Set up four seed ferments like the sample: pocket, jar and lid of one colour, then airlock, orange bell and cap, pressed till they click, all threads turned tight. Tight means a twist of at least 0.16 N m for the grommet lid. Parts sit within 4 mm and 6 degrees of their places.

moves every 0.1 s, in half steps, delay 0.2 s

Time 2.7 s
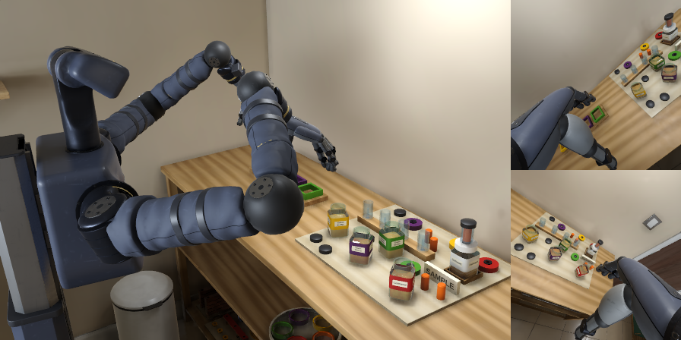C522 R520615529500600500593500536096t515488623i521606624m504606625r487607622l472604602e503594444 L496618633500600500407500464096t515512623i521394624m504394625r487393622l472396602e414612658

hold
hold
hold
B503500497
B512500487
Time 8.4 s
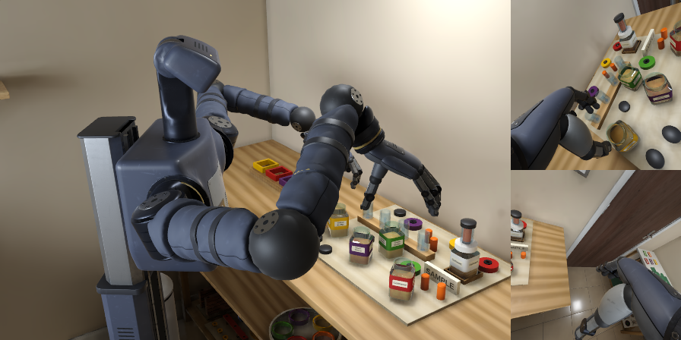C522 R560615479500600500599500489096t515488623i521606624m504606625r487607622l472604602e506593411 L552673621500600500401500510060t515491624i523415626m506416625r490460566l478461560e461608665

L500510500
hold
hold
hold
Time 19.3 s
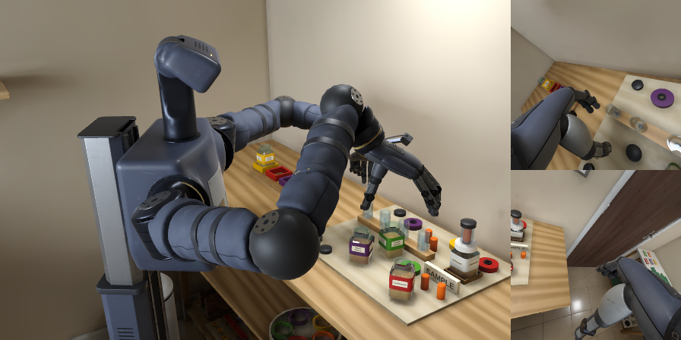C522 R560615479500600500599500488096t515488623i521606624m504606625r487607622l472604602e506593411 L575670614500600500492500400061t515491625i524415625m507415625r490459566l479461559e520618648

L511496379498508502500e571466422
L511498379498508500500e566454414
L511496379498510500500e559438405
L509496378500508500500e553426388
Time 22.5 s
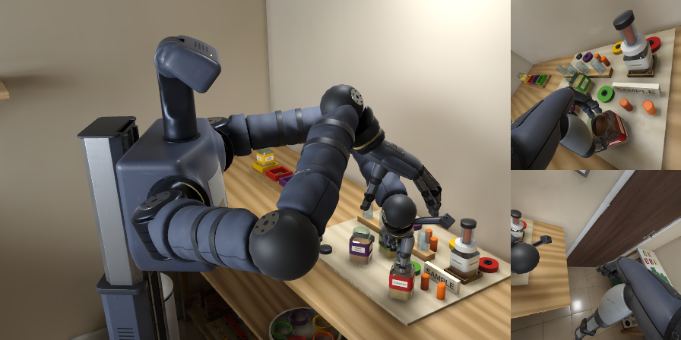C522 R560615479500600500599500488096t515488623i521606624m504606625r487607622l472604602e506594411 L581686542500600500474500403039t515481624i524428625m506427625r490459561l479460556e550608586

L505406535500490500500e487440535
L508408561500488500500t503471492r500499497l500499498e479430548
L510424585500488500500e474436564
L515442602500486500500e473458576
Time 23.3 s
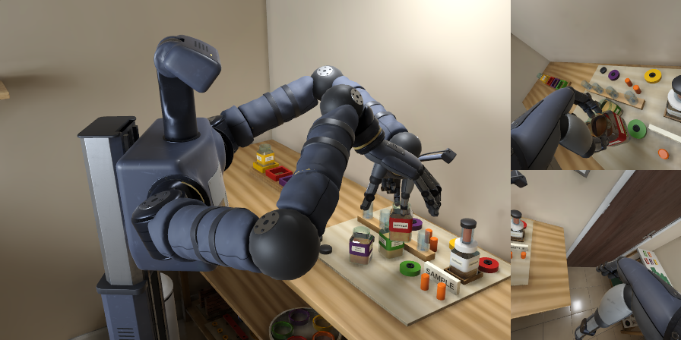C522 R560615479500600500599500489096t515488623i521606624m504606625r487607622l472604602e506593411 L586659572500600499490499401039t515481624i524428625m506427625r490458556l478459551e541589611

L515492616500486500500e468504565
L515492616500488500500e466508563
L515492616502488500500
L509494617502486500500
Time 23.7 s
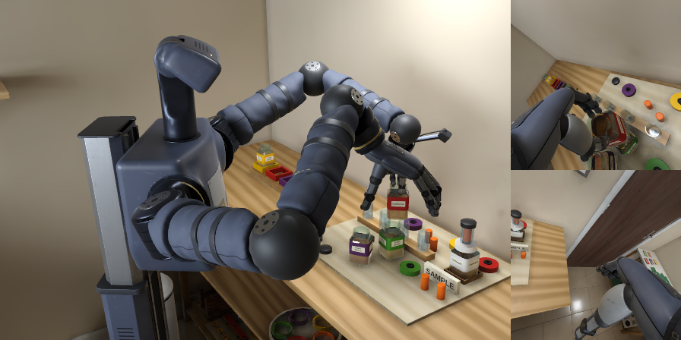C522 R560615479500600500599500489096t515488623i521606624m504606625r487607622l472604602e506593411 L589658598500600499500499400039t515481624i524428625m506427625r490458556l478459551e533590626

L503494617500486498500
L497492618500488498500
L491490618502488500500
L483492615502486500500
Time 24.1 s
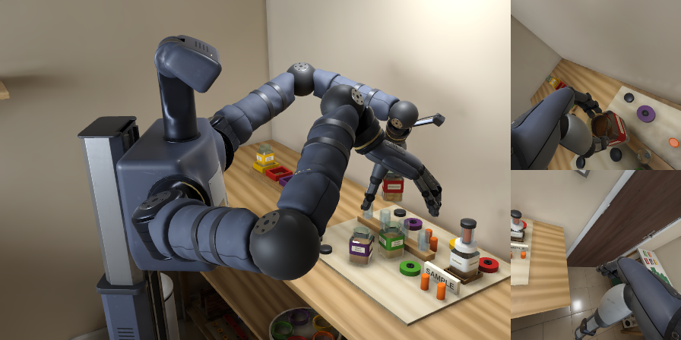C522 R560615479500600500599500488096t515488623i521606624m504606625r487607622l472604602e506593411 L591657623500600499509499400039t515481624i524428625m506427625r490458556l478459551e525593638

L476492612500486500500e452508544
L466492611500488500500e448508543
L460492611502488498500e446514543
L452492606502488498500
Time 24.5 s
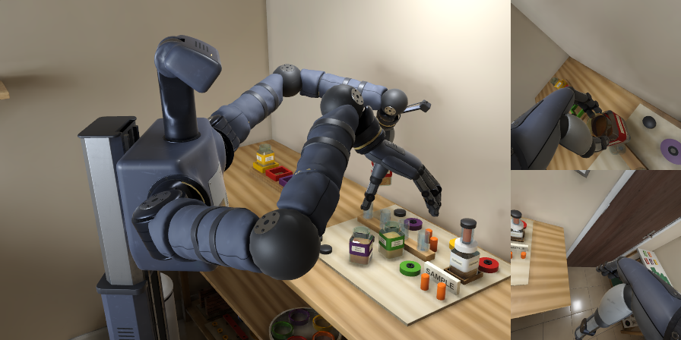C522 R560615479500600500599500489096t515488623i521606624m504606625r487607622l472604602e506594411 L586655648500600499519499402039t515482624i524428625m506427625r490458556l478459551e515596648

L444492603500486500500
L437492599500486500500
L433492594502488500500e438542536
L427492590502488500500
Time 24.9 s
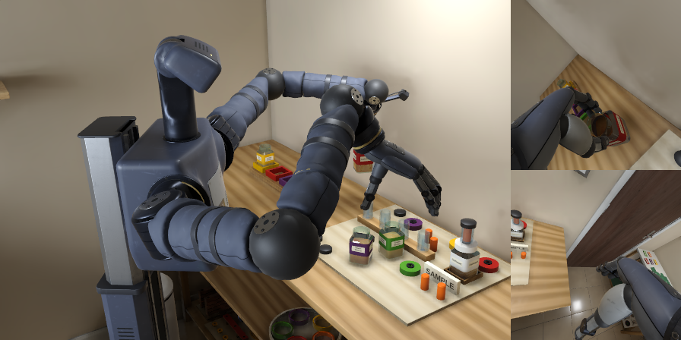C522 R560615479500600500599500489096t515488623i521606624m504606625r487607622l472604602e506593411 L574654671500600499529499404039t515482624i524428625m506427625r490458556l478459551e502602657

L420492587502486500500
L416492583502486500500
L412492578500486500500
L411492576500488500500
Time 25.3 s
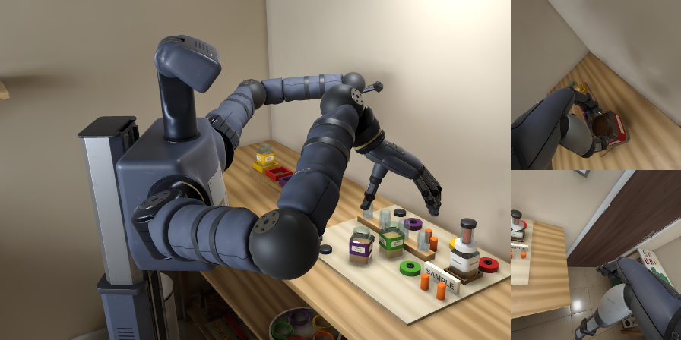C522 R560615479500600500599500489096t515488623i521606624m504606625r487607622l472604602e506593411 L558653691500600500538500407039t515482624i524428625m506427625r490458556l478459551e487612664

L409494574502488500500
L409496574502486502500
L409498574502486502500e456542500
L411506574502488500500e458540498
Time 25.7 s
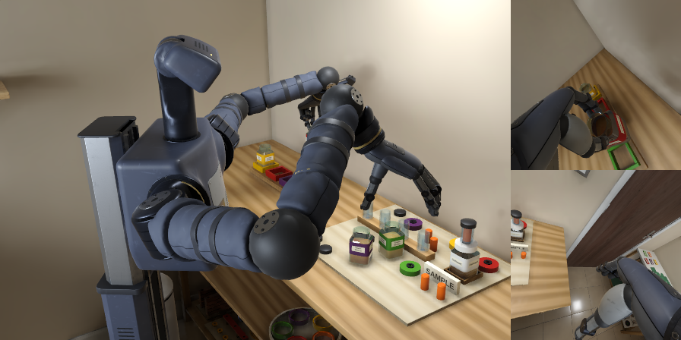C522 R560615479500600500599500489096t515488623i521606624m504606625r487607622l472604602e506593411 L538652707500600499547499412039t515482624i524428625m506427625r490458556l478459551e474622666

L413516572500488500500e458538494
L417534569500486500500e466530495
L426554561502486500500e469530493
L443574547502488502500
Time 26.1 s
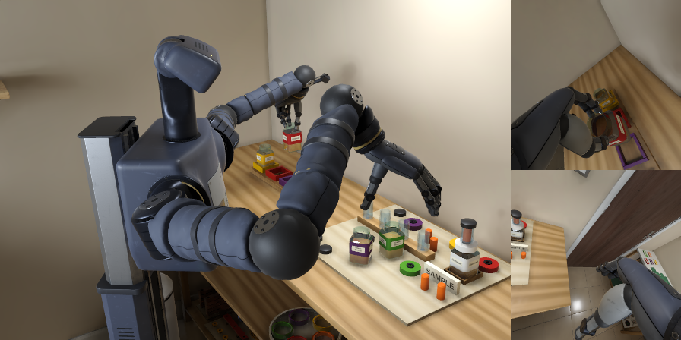C522 R560615479500600500599500489096t515488623i521606624m504606625r487607622l472604602e506593411 L519656723500600499555499416039t515482624i524428625m506427625r490458556l478459551e465630665

L463584531502490500500
L483574514502492500500
L494556503
L500528498
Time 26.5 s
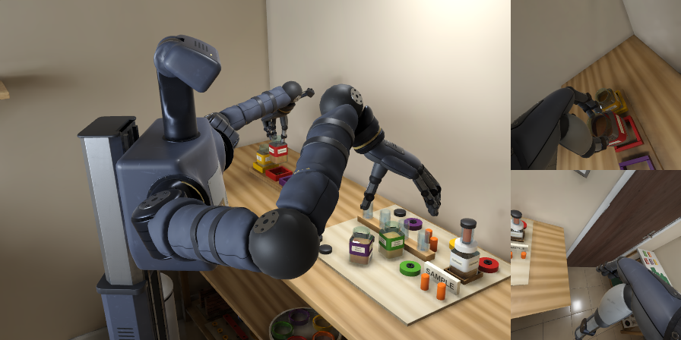C522 R560615479500600500599500489096t515488623i521606624m504606625r487607622l472604602e506593411 L510674731500600500561500421039t515482624i524428625m506427625r490458556l478459551e461635664

hold
hold
L500496500
L500498500500498500500
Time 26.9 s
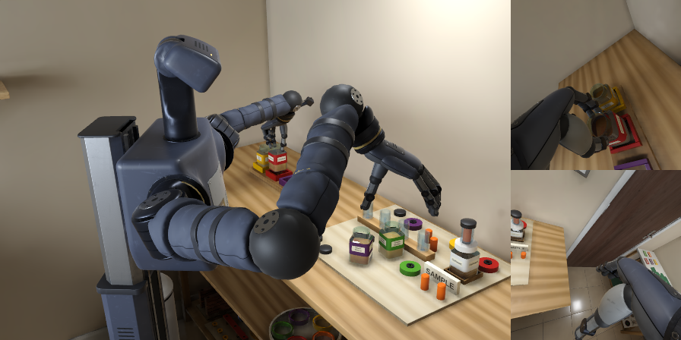C522 R560615479500600500599500488096t515488623i521606624m504606625r487607622l472604602e506593411 L510677731500600500562500421039t515482624i524428625m506427625r490458556l478459551e460635664

L502500498
L504504498500498500500
L504506498
L502508498
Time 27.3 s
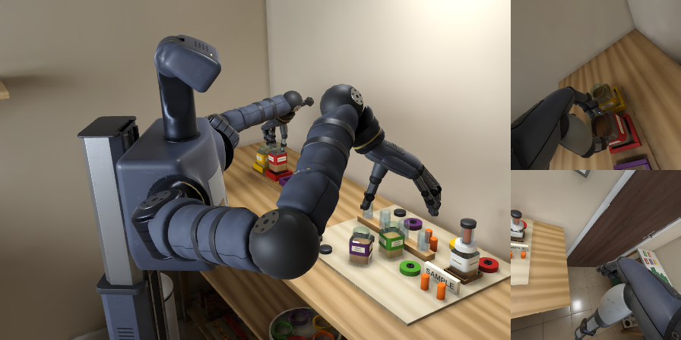C522 R560615479500600500599500488096t515488623i521606624m504606625r487607622l472604602e506593411 L511678731500600500563500422039t515482624i524428625m506427625r490458556l478459551e461635664

L500508500
L498510500
L500510498
L500508498
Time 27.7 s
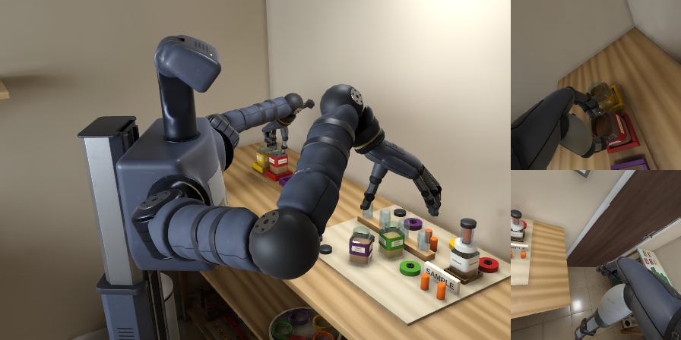C522 R560615479500600500599500489096t515488623i521606624m504606625r487607622l472604602e506593411 L511681731500600500563500422039t515482624i524428625m506427625r490458556l478459551e461635664

L500508500
L498508500
L498508500
L500508498e502510498
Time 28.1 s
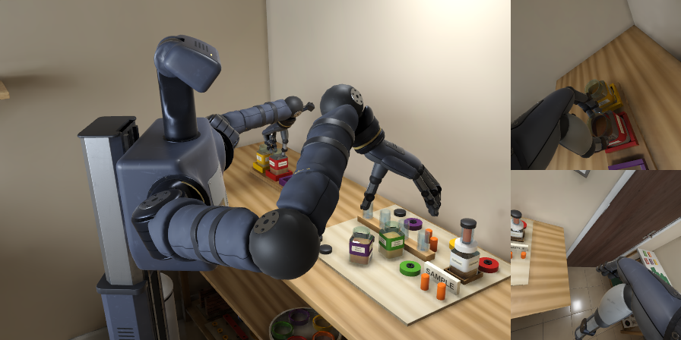C522 R560615479500600500599500489096t515488623i521606624m504606625r487607622l472604602e506593411 L511683731500600500563500422039t515482624i524428625m506427625r490458556l478459551e461635664

L500506498
hold
hold
hold
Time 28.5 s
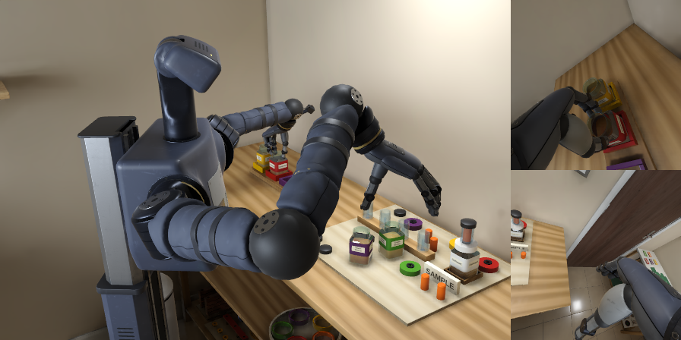C522 R560615479500600500599500488096t515488623i521606624m504606625r487607622l472604602e506593411 L511685731500600500563500422039t515482624i524428625m506427625r490458556l478459551e461637663

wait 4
Lt502479495i498512497m500510497r500499500
Lt500494499i499503499m500503499r500499500
L500498498500502500500t500501500i500499500m500499500r500501500
Lt500502500i500498500m500498500r500501500
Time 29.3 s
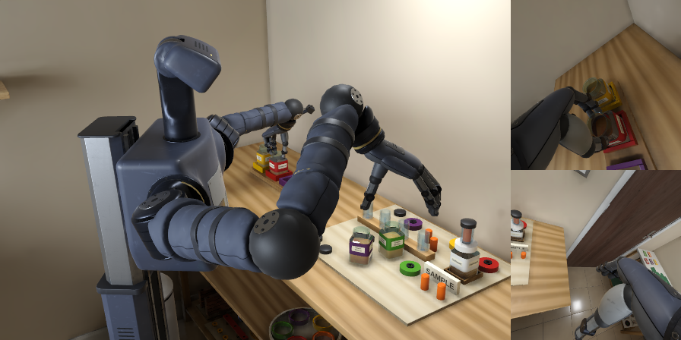C522 R560615479500600500599500489096t515488623i521606624m504606625r487607622l472604602e506593411 L511685731500600500563500422039t515482624i523428625m506427625r490457556l478459551e461637663

L500494500500500500500t500503500i500497500m500497500
L500488500500498500500t500504500i500495500m500496500
L500470498500500500500t500508500i500489500m500490500r500501504l501502502
L503454494500508500500t500506500i500491500m500492500r500501503l500502505
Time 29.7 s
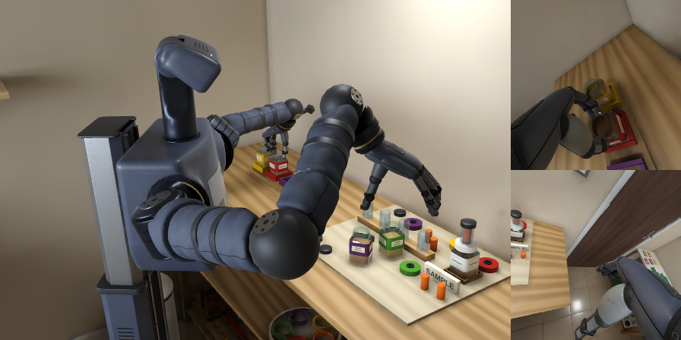C522 R560615479500600500599500489096t515488623i521606624m504606625r487607622l472604602e506593411 L511684731500600500562500422046t515485624i524425625m506424625r490458556l478459551e461637663

L514440475500524500500i500495500r500501507l500501504
L529434450500538500500l500500503
L547450426500546500500r500500503l500499503
L559474409500548500500t500499500r500500502e479516492
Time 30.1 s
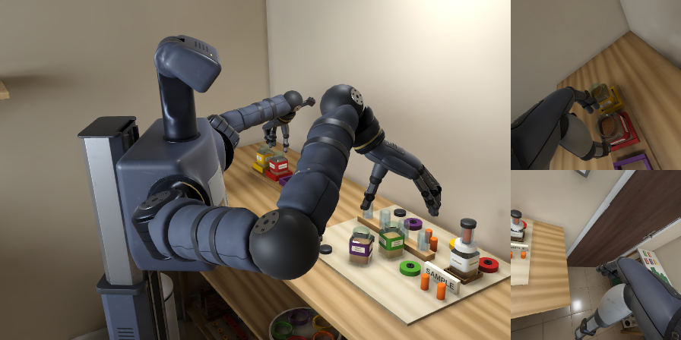C522 R560615479500600500599500489096t515488623i521606624m504606625r487607622l472604602e506593411 L513674727500600500553500415061t515492624i524415625m506416625r491460562l478460555e457636663

L563492401500550500500r500500502l500500502e485518493
L564498399498550500500r499500503l501501502e490512495
L564500399498552500500l501501502
L564500397498552500500r500500501
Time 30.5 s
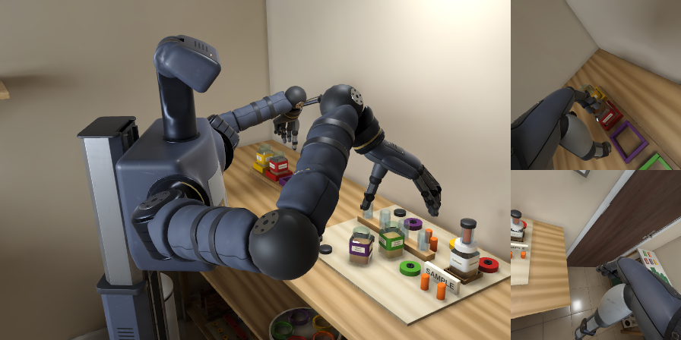C522 R560615479500600500599500488096t515488623i521606624m504606625r487607622l472604602e506593411 L526668707500600501519501402061t515491624i524415625m506415625r491460565l478460558e454639662

L562500397498550500500
L560500395498550500500e512498503
L556500393498550500500e518498504
L550500392498550500500
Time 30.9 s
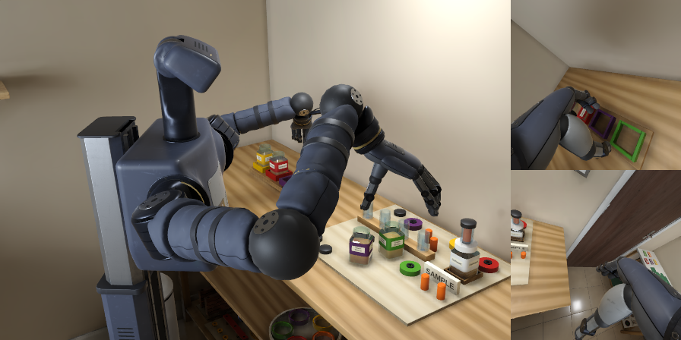C522 R560615479500600500599500488096t515488623i521606624m504606625r487607622l472604602e506593411 L539668685500600501481501402061t515491624i524415625m506415625r490460566l479461560e455638662

L546500392498552500500
L542500389498552500500
L539498387498550498500e528482507
L535498387498550500500e531470509
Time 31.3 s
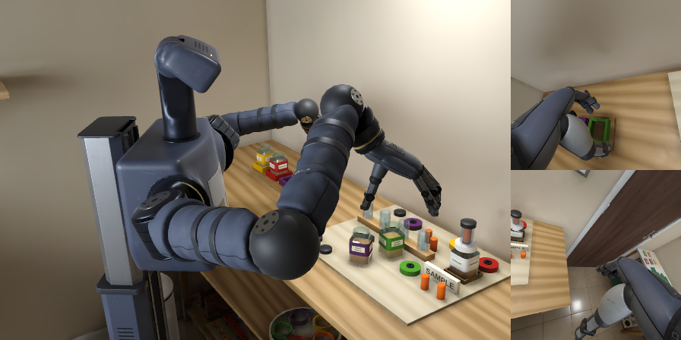C522 R560615479500600500599500488096t515488623i521606624m504606625r487607622l472604602e506593411 L549668662499600501446500416061t515491624i524415625m506415625r490460566l479461560e460634664

L531500386498550500500
L527500384500550500500
L523500384498550500500
L519498381498552500500
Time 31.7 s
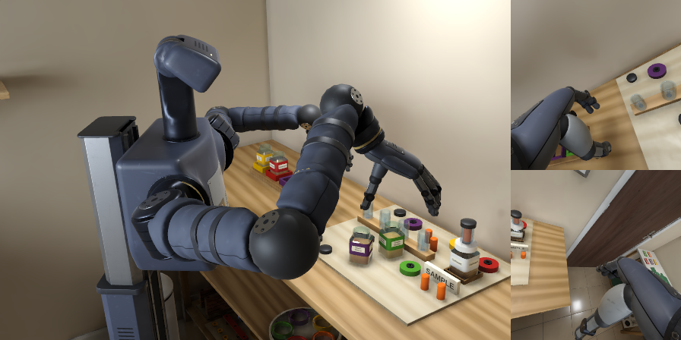C522 R560615479500600500599500489096t515488623i521606624m504606625r487607622l472604602e506593411 L556668637500600501419500442061t515491624i524415625m506415625r490460566l479461560e468626666

L517498383498552500500
L515500383498550500500
L515500383498550500500
L517504385498550500500
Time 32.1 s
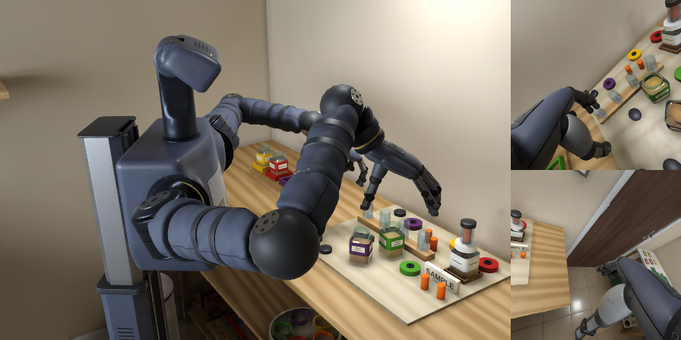C522 R560615479500600500599500488096t515488623i521606624m504606625r487607622l472604602e506593411 L559667612500600501403500477061t515491624i524415625m506415625r490460566l479461560e482616665

L516524395498548500500e579472475
L512544413498544500500
L507552446498532498500
L504548480498520498500
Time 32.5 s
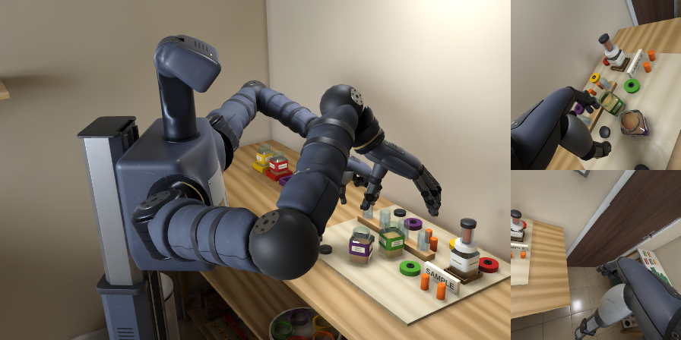C522 R560615479500600500599500488096t515488623i521606624m504606625r487607622l472604602e506594411 L562671588499600501401499513061t515491624i524415625m506415625r490460566l479461560e499609660

L502530498
L502510502
L502500502500500500500
L500500500
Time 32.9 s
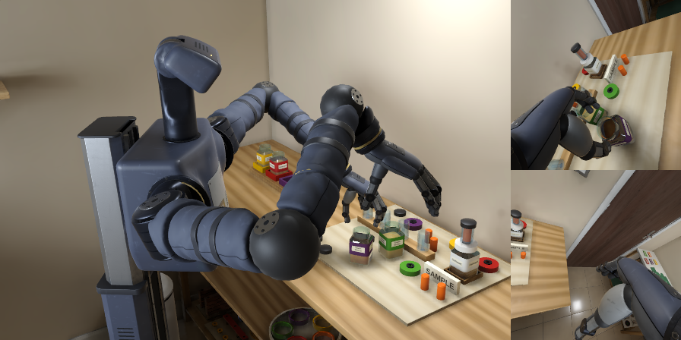C522 R560615479500600500599500489096t515488623i521606624m504606625r487607622l472604602e506593411 L563679583500600500403500526061t515491624i524415625m506415625r490460566l479461560e501611659

L500502500t500496500i500504500m500504500
L500514500t500495500i500505500m500505500
L500526502i500505500m500505500
L500534500t500496500i500505500m500505500
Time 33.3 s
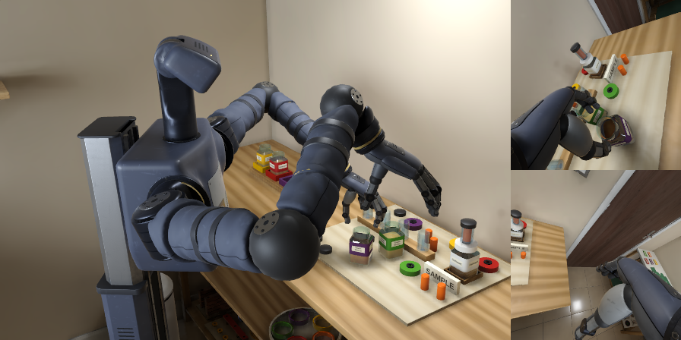C522 R560615479500600500599500489096t515488623i521606624m504606625r487607622l472604602e506593411 L563680583500600500403500526057t515489624i524417625m506417625r490460566l479461560e502611659

L500534500t500496500i500505500m500505500
L500526500t500496500i500505500m500505500
L500514500t500496500i500505500m500505500
L500506500t500501500i500505500m500504500
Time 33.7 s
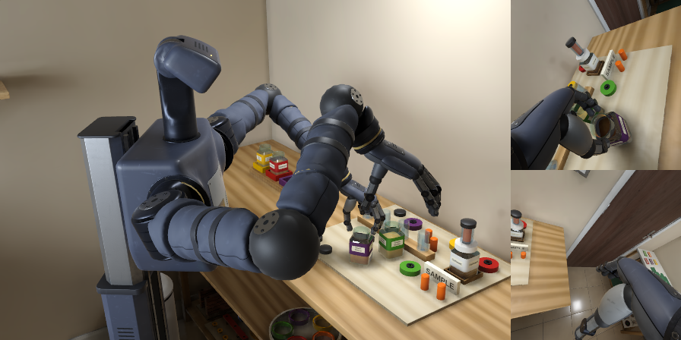C522 R560615479500600500599500488096t515488623i521606624m504606625r487607622l472604602e506594411 L563686583500600500403500526047t515485624i524423626m506423625r490460566l479461560e503612658

Lt501500500i500501500m501500500
Lt501488498i500504499m500504499r500500499l500500499
Lt502476495i499509498m500508497r500500497l500500497
Lt502469492i499513497m499512496
Lt502471493m500512496r500500497l501500497
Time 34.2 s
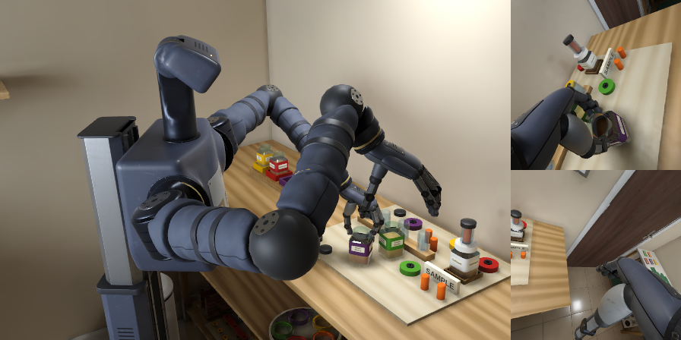C522 R560615479500600500599500488096t515488623i521606624m504606625r487607622l472604602e506594411 L563688583500600500403500526041t515483624i524427625m506427625r490460566l479461559e504613658

Lt502471493i498515497m500514496r500500497
Lr500500497l501499498
Lt503471492r500500497l500499498
L502502500
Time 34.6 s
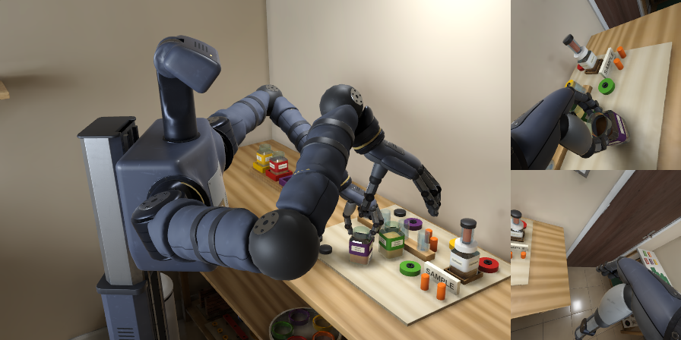C522 R560615479500600500599500488096t515488623i521606624m504606625r487607622l472604602e506594411 L563688583500600500403500526039t514482624i524428625m506428625r490460562l479461555e504613658

Lt504470492r500500497l500500498
hold
Li498514496r499499498l500499498
hold
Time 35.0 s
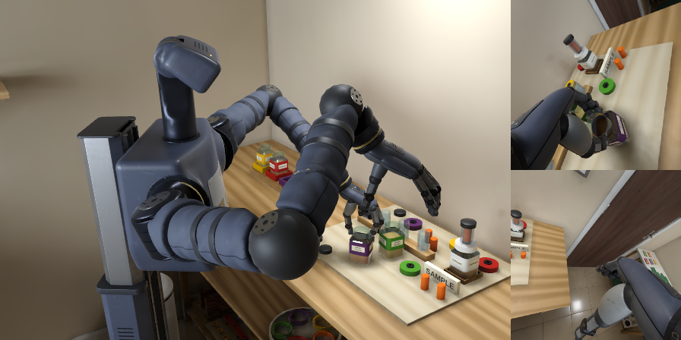C522 R560615479500600500599500489096t515488623i521606624m504606625r487607622l472604602e506593411 L563688584500600500403500526039t514482624i524428626m506428625r491460558l479460552e504613658

L500490500
L498468502500502500500r500499499l500499499
L494446518500506498500
L486430545500510500500
L475436574500512500500r500498499
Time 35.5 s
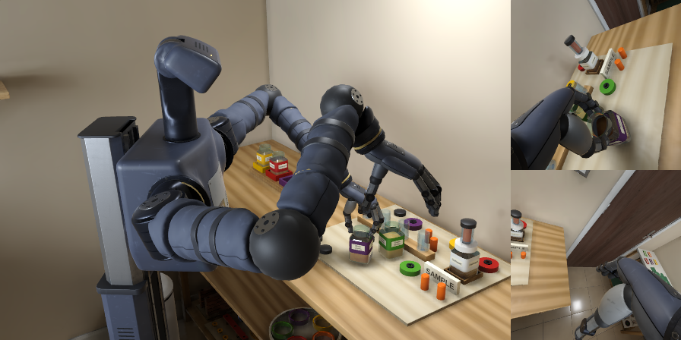C522 R560615479500600500599500488096t515488623i521606624m504606625r487607622l472604602e506594411 L563684584500600500404500527039t515482624i524428625m506428625r490459557l478458551e499612660

L467458597500514500500
L464478607500514500500
L464488611500514500500
L464490611500516500500
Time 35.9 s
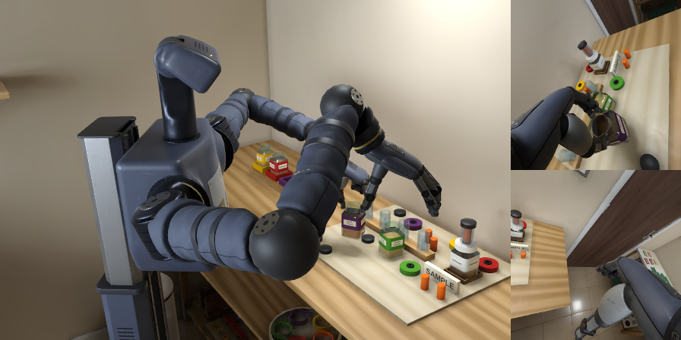C522 R560615479500600500599500489096t515488623i521606624m504606625r487607622l472604602e506594411 L558673598500600500406500534039t515482624i524428625m506428625r490457556l478458551e480618665

L464490611502516500500
L464490609502514500500e427532485
L464490609502514500500e443528485
L466490611500516500500e459524486
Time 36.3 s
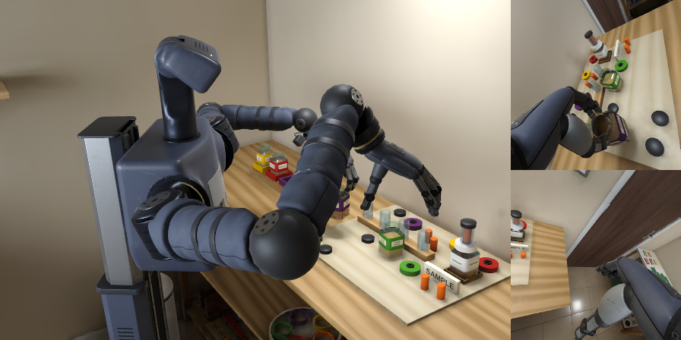C522 R560615479500600500599500489096t515488623i521606624m504606625r487607622l472604602e506593411 L550671626500600500411500545039t515482624i524428625m506428625r490457556l478458551e452629664

L464490611502516502500e473518489
L464488609502514502500e483514492
L464490609502514500500
L466490611500514500500
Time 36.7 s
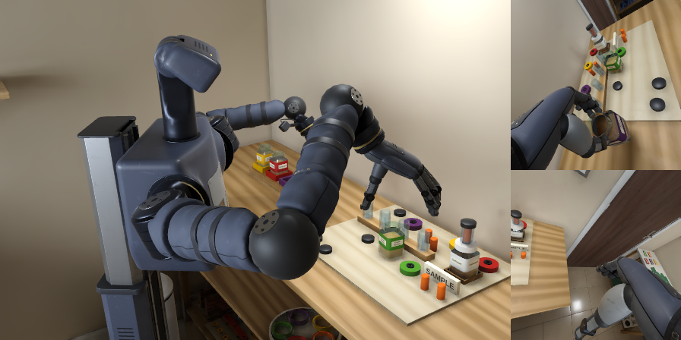C522 R560615479500600500599500489096t515488623i521606624m504606625r487607622l472604602e506593411 L542669650500600500416500554039t515482624i524428625m506428625r490457556l478458551e445633661

L466490611502514500500
L466488609502514500500e523494508
L464488609502514502500e535492511
L464490609502516502500
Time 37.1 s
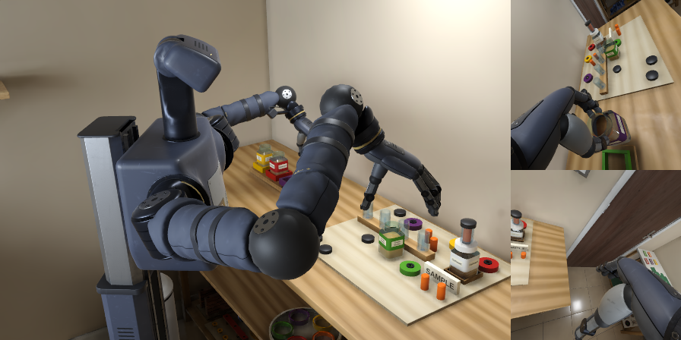C522 R560615479500600500599500489096t515488623i521606624m504606625r487607622l472604602e506593411 L534667674501600500422501563039t515482624i524428625m506428625r490457556l478458551e447632662

L466492611502516500500
L468508604502514500500
L472534588502512502500
L480550562502510502500
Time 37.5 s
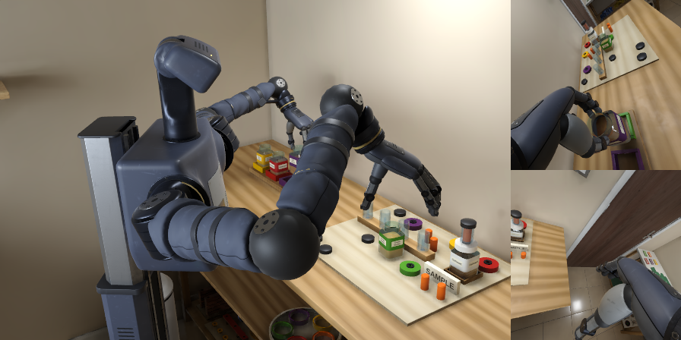C522 R560615479500600500599500488096t515488623i521606624m504606625r487607622l472604602e506593411 L527666698501600499429502571039t515482624i524428625m506428625r490457556l478458551e458627665

L491550531504508502500
L497538510
L500518500
hold
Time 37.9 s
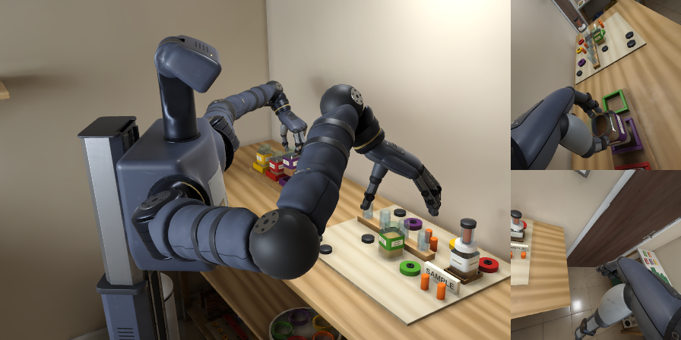C522 R560615479500600500599500488096t515488623i521606624m504606625r487607622l472604602e506594411 L523675709500600499434501575039t515482624i524428625m506428625r490457556l478458551e467624666

hold
hold
hold
hold
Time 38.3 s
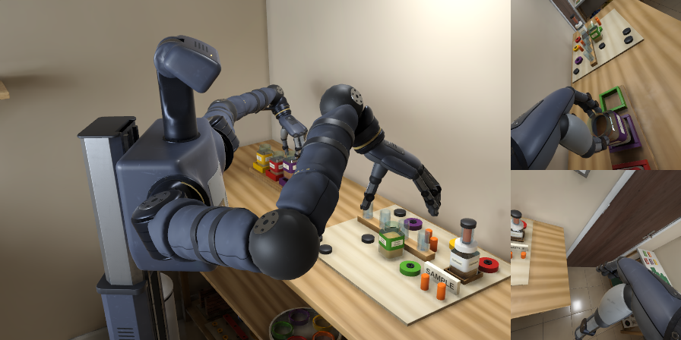C522 R560615479500600500599500488096t515488623i521606624m504606625r487607622l472604602e506593411 L523678709500600500434500575039t515482624i524428625m506428625r490457556l478458551e467624666

L498496498
hold
hold
hold
L498500500
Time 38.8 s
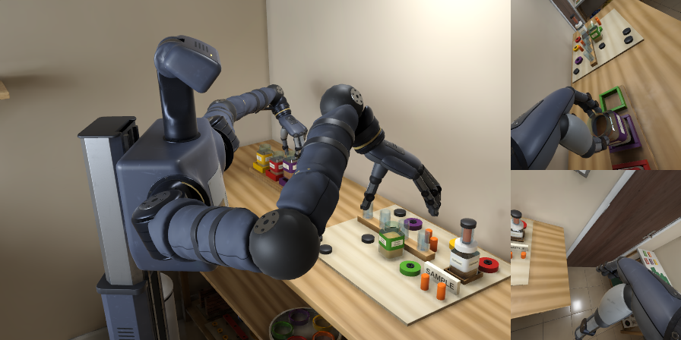C522 R560615479500600500599500489096t515488623i521606624m504606625r487607622l472604602e506593411 L523677709500600500434500575039t515482624i524428625m506428625r490457556l478458551e467624666

L498504502500502500500
L498508502
L500508500
L500508500
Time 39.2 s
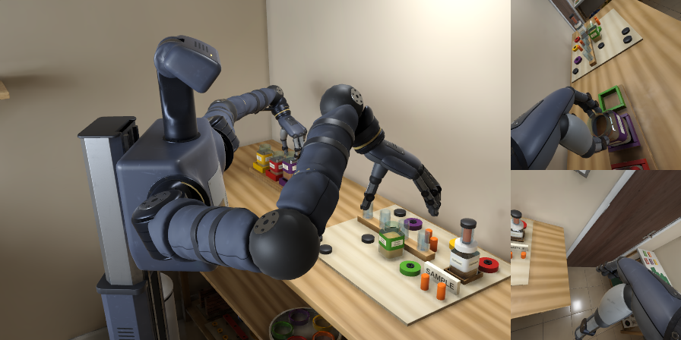C522 R560615479500600500599500489096t515488623i521606624m504606625r487607622l472604602e506593411 L523678709500600500435500576039t515482624i524428625m506428625r490457556l478458551e467624666

L500508500
L500508500
L500508500
L500510498
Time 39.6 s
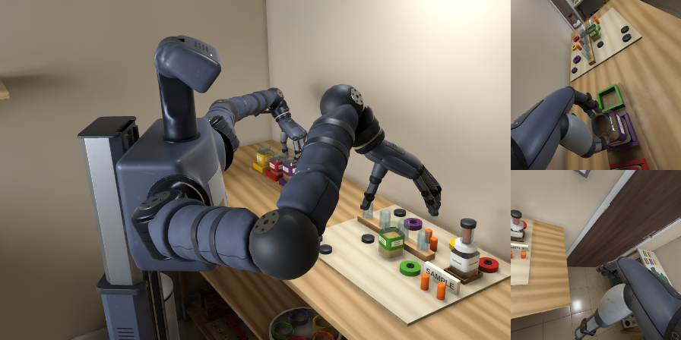C522 R560615479500600500599500489096t515488623i521606624m504606625r487607622l472604602e506593411 L523681709500600500435500576039t515482624i524428625m506428625r490457556l478458551e468624666

L500510498
L500510500
L500508500
L500508500
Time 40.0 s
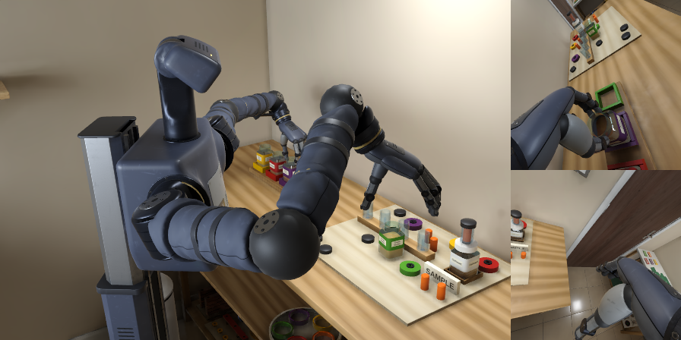C522 R560615479500600500599500488096t515488623i521606624m504606625r487607622l472604602e506593411 L523684709500600500435500576039t515482624i524428625m506428625r490457556l478458551e469624666

hold
hold
hold
L500500498500502500500t502482496i499509498m500508497
